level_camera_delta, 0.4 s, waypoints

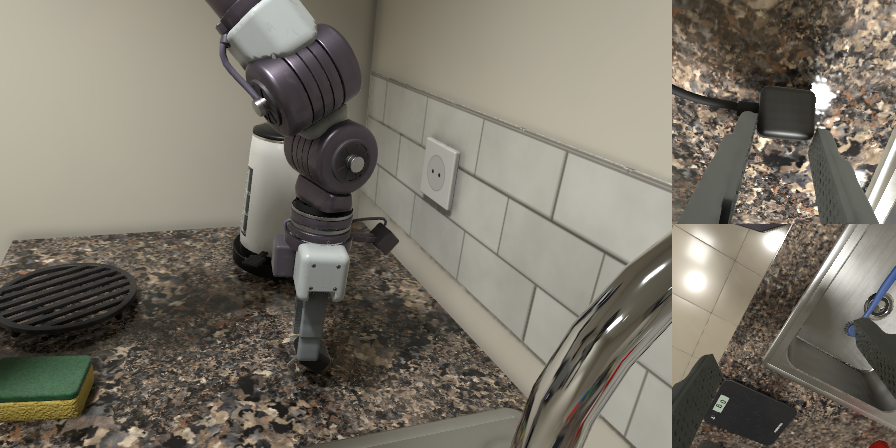R -190 106 -5, 0 100 0, 45 0 89, 104. L -11 363 517, -7 100 0, 17 1 -99, 39. Camera 409, 3 38 92, 100 -7 0

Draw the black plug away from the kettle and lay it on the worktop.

R500500500500500500500 L499500494498505503485
